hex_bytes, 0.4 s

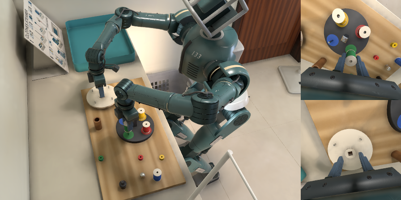R -234 970 952, 0 100 -1, 32 -1 -95, 48. L -93 941 728, -1 100 0, 55 0 -84, 30. Base. Camera 1045, 0 74 68, 100 0 0

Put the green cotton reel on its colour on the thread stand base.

80080080080080080090A804801925800800800C83800800800
